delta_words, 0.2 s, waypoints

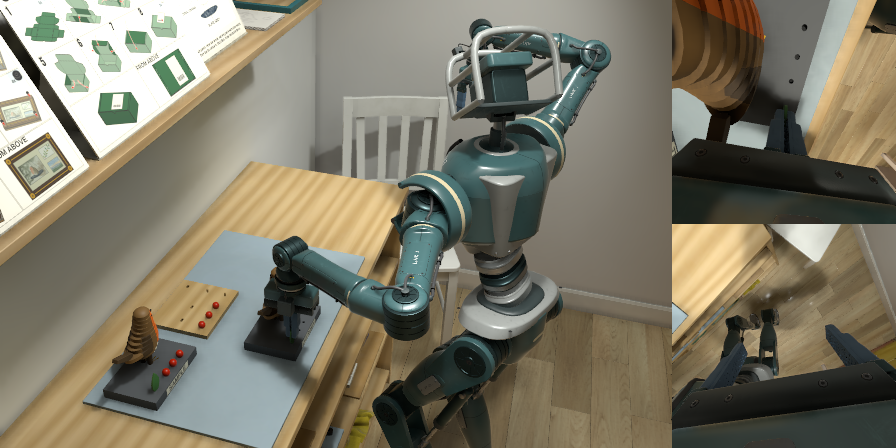R 397 792 1907, 0 100 0, 68 0 73, 110. L -77 1064 1256, 0 100 0, 95 0 -31, 3. Base. Camera 1979, 1 53 85, 100 -2 0

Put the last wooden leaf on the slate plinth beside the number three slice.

R right 0 L left 1 down 8 near 1 tipaway 0 close 3 B500500500
